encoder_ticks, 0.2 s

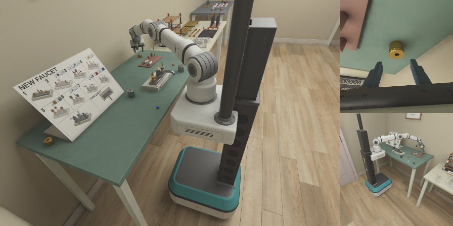R joints 37 72 35 -18 43 -149, 731 -559 924, 29 -47 -83, 85 52 0, 55. Torso joints 525. Base. Camera -87 745 1457, 31 -70 -64, -93 -35 -8
2467,2870,2442,1848,2537,356,55,525,0,0,2048

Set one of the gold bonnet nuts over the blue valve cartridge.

2468,2868,2448,1854,2530,349,55,525,0,0,2048
